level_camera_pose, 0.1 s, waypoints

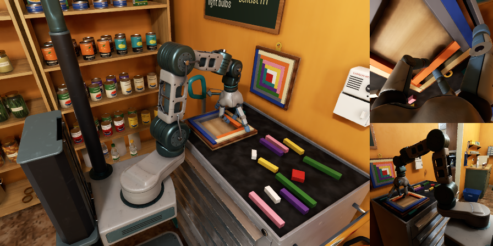R 205 568 925, 10 99 9, 87 -13 47, 16, tips 0 -18 157, 115 0 145, 0 17 157, -115 0 145. Base. Camera 1567, -1 54 84, 100 2 0
R551642481510599509587487547016t500500500i500500500m500500500r500500500 B500500500

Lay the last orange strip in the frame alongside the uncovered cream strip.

R551644481510599508587487548012t500502500m500498500r499500499
